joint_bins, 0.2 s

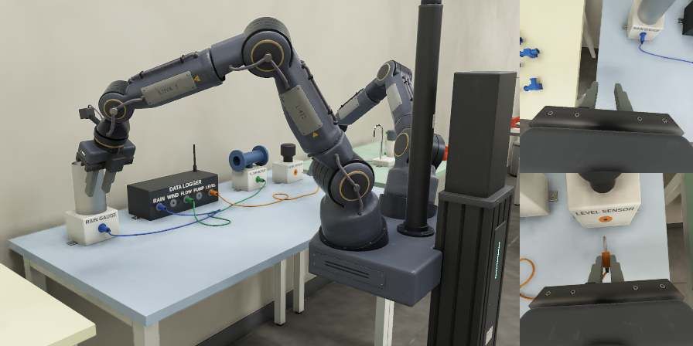R joints 35 43 10 78 -19 27 -20, 603 -456 814, 47 0 -88, 1 -100 0, 12. L joints 56 18 18 80 -2 49 -45, 468 561 979, 47 1 -88, 0 -100 -1, 30. Torso joints 455. Base. Camera -493 1116 1259, 64 -73 -23, -75 -66 -1

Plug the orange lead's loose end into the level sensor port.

126 133 127 121 128 130 129 1 128 128 128 128 128 128 128 70 128 128 128 128
